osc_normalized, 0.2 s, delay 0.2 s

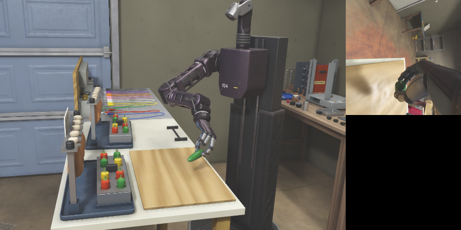R 509 188 88, 57 1 -82, 0 100 1, 21, tips 13 22 105, 20 55 106, 5 57 105, -8 35 51, -18 34 46. Base. Camera 1344 952 535, -65 -71 -27, -74 67 2

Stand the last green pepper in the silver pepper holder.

[-0.041, -0.270, 0.031, 0.050, 0.126, -0.288, 0.85, 0.000, 0.000, 0.000, 0.000, 0.000, 0.000, 0.000, 0.000, 0.000, 0.000, 0.000, 0.000, 0.000, 0.000, 0.000, 0.000, 0.000, 0.000]
